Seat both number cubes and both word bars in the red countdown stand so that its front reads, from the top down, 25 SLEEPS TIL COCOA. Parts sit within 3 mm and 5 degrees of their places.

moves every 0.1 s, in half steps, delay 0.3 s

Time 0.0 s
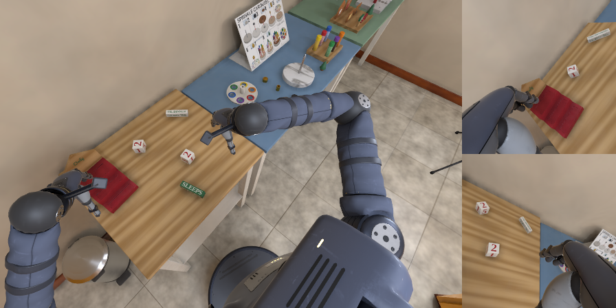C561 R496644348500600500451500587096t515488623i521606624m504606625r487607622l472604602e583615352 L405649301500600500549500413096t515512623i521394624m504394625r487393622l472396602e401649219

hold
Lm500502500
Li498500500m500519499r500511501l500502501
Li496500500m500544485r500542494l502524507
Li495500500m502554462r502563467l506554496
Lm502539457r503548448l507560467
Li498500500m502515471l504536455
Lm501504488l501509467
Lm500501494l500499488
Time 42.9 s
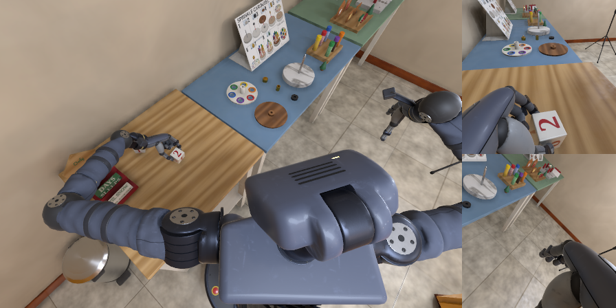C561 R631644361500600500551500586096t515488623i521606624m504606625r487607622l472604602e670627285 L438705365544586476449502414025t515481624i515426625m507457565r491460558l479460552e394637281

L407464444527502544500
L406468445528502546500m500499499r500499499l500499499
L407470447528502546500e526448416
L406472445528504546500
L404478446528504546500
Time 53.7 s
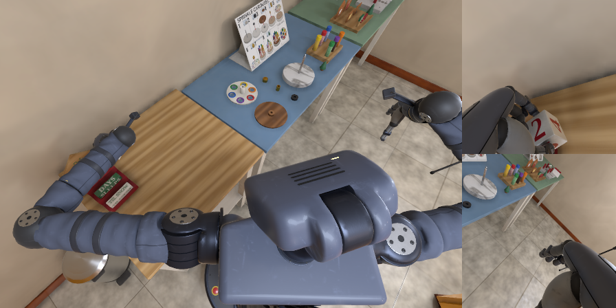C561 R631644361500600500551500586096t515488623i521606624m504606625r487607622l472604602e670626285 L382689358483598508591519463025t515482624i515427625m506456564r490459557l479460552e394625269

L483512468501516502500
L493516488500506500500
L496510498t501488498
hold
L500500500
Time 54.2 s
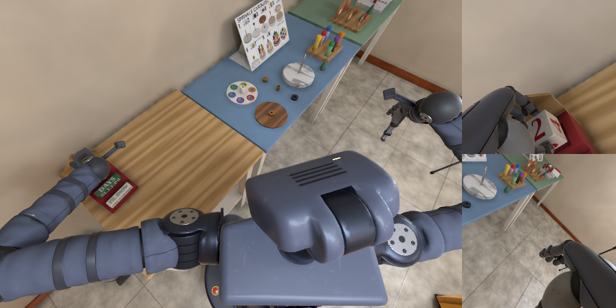C561 R631644361500600500551500586096t515488623i521606624m504606625r487607622l472604602e670626285 L375689344481597514579523443026t515482624i515427626m506455562r490457556l478458551e398610252

hold
hold
L493506504495500503500
L487512506488498507500
L490514504
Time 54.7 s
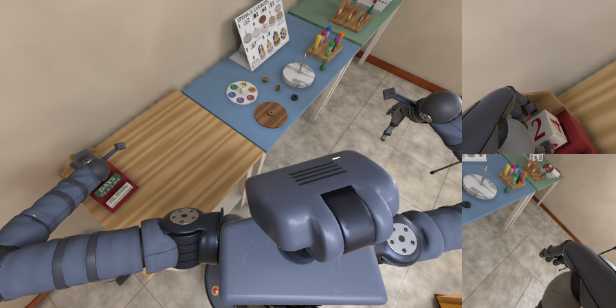C561 R631644361500600500551500586096t515488623i521606624m504606625r487607622l472604602e670626285 L375689344481597514579523443026t515482624i515427626m506455562r490457556l478458551e398610252

L497514502498500504500
L500512500t501489499i501511498
L499510498
L500508500
L503506501t501490498i501510498
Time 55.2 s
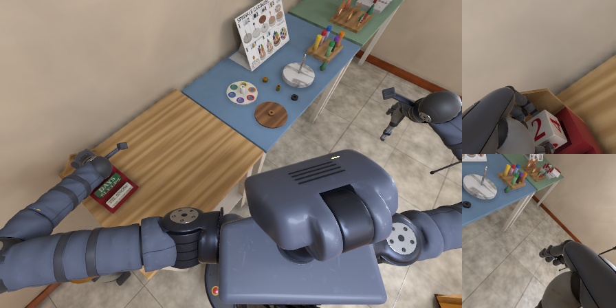C561 R631644361500600500551500586096t515488623i521606624m504606625r487607622l472604602e670626285 L373693345477597508578523443026t515482624i515427626m506455562r490457556l478458551e397612256

L505502501i501509498
L510500501t500492499i501508499
L507500500502500496500t501489498i502510498m500501501
L502502499506500494500t501488498i502512498
L498504497505500492500t501488498
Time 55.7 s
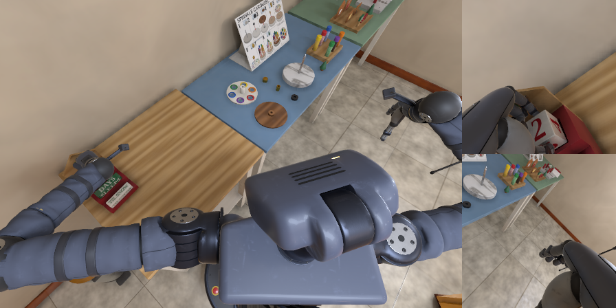C561 R631644361500600500551500586096t515488623i521606624m504606625r487607622l472604602e670626285 L374694345477597508578524443026t515482624i515427625m506455562r490457556l478458551e397613256

L495504496504500491500m500500499
L495504499502500492500
L495504499499500494500
L496502500
hold
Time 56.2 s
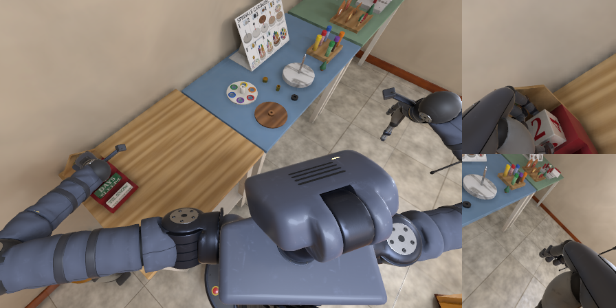C561 R631644361500600500551500586096t515488623i521606624m504606625r487607622l472604602e670626285 L374695344484598512580520443025t515481624i515426625m506455563r490457556l478458551e397612255

hold
L499500498t501491499i501510498
L501500497t500497500i500503500
Lt500501500i500499500
Lt500502500i500498500
Lt500504500i500497500
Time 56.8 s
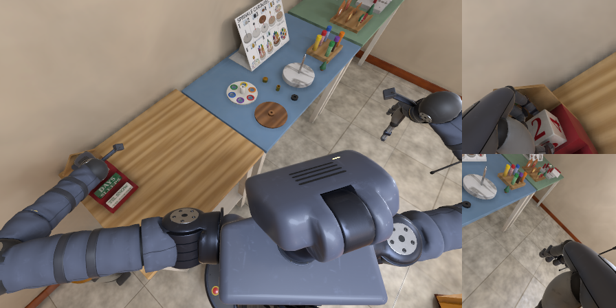C561 R631644361500600500551500586096t515488623i521606624m504606625r487607622l472604602e670626285 L373695344485598511580518443026t516481624i515426625m506455562r490457556l478458551e397612255

Lt500504500i500497500
Li500496500m500501505r500502504l500502504
Li500498500m500501506r500501504l500501503
Lm500500506r500502507l501502506
Lm500500506l501501504
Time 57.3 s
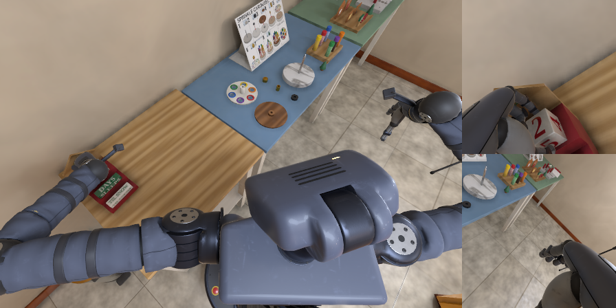C561 R631644361500600500551500586096t515488623i521606624m504606625r487607622l472604602e670626285 L373696344485598511580519443032t515486624i515421626m506455563r490457556l478458551e397612255

L500496500m500500506r500501505l500500503
L502488499r500500502l500500502
L507474500r500500502
L515456505
L524440513t500508500i500493500l501500501
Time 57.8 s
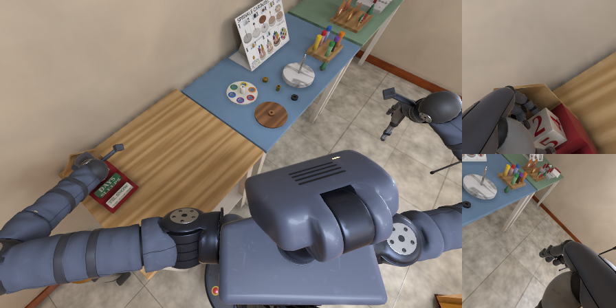C561 R631644361500600500551500586096t515488623i521606624m504606625r487607622l472604602e670626285 L373695344485598511580519443033t515486624i515419626m506456573r490460565l478460558e397611254

L536428525t500516500i500485500
L544426534
L547430539
L541442533
L531460523
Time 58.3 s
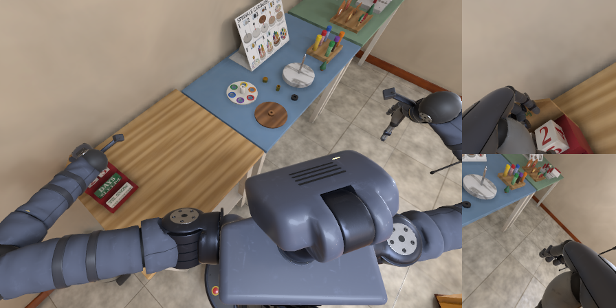C561 R631644361500600500551500586096t515488623i521606624m504606625r487607622l472604602e670626285 L380680348485598511580519443050t515498625i515408626m506456574r490460566l479461559e398609253

L517476513
L506490506
hold
hold
hold
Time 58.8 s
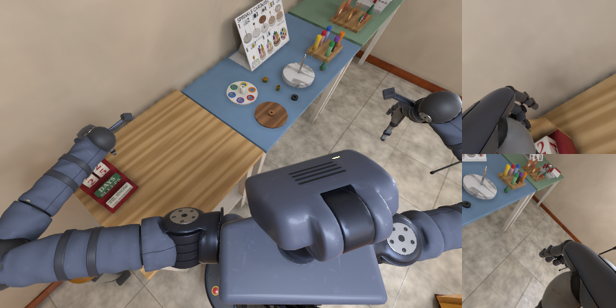C561 R631644361500600500551500586096t515488623i521606624m504606625r487607622l472604602e670626285 L389668355485598511580519443057t515503624i515405626m506456574r490460566l479461559e397612257

hold
hold
hold
hold
hold
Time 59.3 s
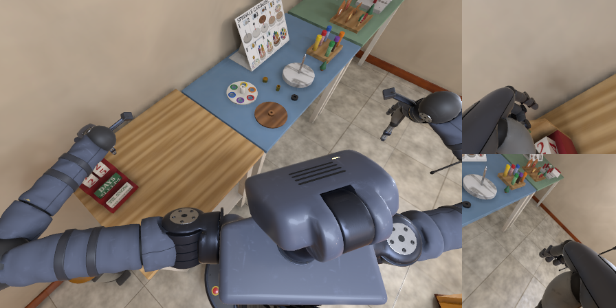C561 R631644361500600500551500586096t515488623i521606624m504606625r487607622l472604602e670626285 L389668355485598511580519443057t515503624i515405626m506456574r490460566l479461559e397612257

hold
hold
hold
hold
hold
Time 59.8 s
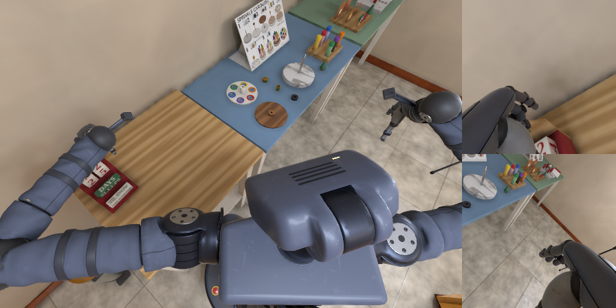C561 R631644361500600500551500586096t515488623i521606624m504606625r487607622l472604602e670626285 L388668355485598511580519443057t515503624i515405626m506456574r490460566l479461559e397612257

done
